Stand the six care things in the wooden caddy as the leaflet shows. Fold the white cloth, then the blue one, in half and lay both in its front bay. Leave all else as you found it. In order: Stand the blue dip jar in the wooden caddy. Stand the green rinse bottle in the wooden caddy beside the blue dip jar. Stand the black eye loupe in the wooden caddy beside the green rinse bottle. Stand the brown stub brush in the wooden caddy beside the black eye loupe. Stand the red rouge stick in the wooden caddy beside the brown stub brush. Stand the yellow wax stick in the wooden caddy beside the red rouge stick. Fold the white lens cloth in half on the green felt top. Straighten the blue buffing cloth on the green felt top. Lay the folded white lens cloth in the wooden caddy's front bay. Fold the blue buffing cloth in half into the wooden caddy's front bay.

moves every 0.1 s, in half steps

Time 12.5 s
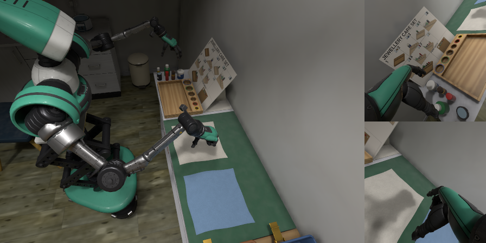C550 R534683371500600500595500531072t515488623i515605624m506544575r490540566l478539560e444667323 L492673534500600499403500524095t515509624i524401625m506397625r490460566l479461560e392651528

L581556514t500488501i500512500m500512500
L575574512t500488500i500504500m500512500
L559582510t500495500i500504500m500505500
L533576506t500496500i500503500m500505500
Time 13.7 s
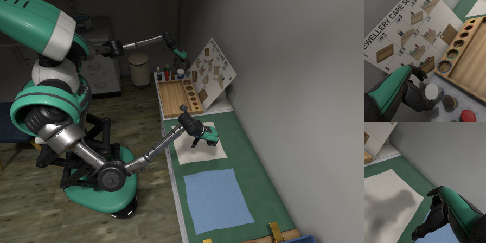C550 R534683371500600500595500531072t515488623i515605624m506544575r490540566l478539560e444667323 L508695537500600500403500523062t515491625i523415625m506414626r490460566l478461560e407655519

hold
L498498499
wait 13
L498512503
L497526505
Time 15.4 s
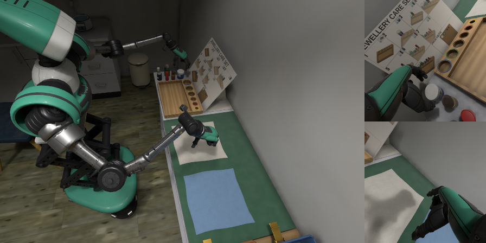C550 R534683371500600500595500531072t515488623i515605624m506544575r490540566l478539560e444667323 L508695537500600500403500523063t515492624i524415625m506414626r490460566l478461560e407655519

L497534505
L499532502
L499532502
L500528500
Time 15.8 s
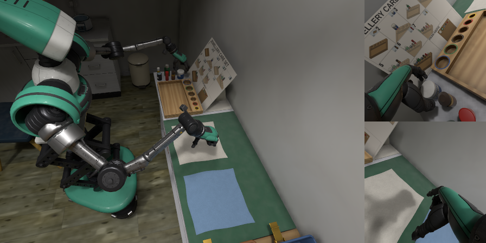C550 R534683371500600500595500531072t515488623i515605624m506544575r490540566l478539560e444667323 L507702538500600500403500523063t515492624i524415625m506414626r490460566l478461560e406658518

L500516500
L500506500
hold
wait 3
Lt500495500i500504500m500505500
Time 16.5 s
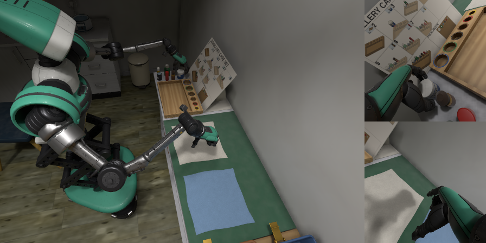C550 R534683371500600500595500531072t515488623i515605624m506544575r490540566l478539560e444667323 L507704538500600500403500524063t515492624i524415625m506414626r490460566l478461560e407658517

Li500505500
Lt500495500m500505500
Lt500496500i500505500m500505500
Lt500496500i500505500m500505500
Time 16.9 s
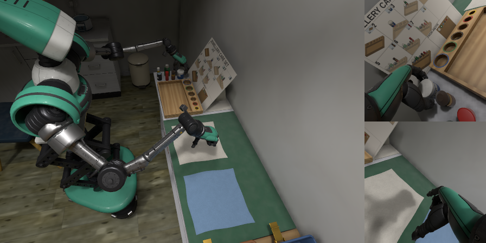C550 R534683371500600500595500531072t515488623i515605624m506544575r490540566l478539560e444667323 L507704538500600500403500523052t515487624i523420625m506420626r490460566l478461560e407658517

Lt500496500i500505500m500505500
Lt500496500i500505500m500506500
Lt500501500i500505500m500501500
Lt500498500i500501500m500502499
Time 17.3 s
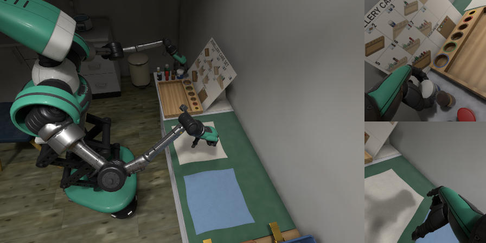C550 R534683371500600500595500531072t515488623i515605624m506544575r490540566l478539560e444667323 L507704538500600500403500523045t515485625i524425626m506425626r490460566l478461560e407658517

Lt500490498i500503499m500504498r500500498l500500499
Lt501481497i499506499m500508498r500500497l501500497
Lt501478496i499509498m500509497
L500492500t501480496m500510497r500500497
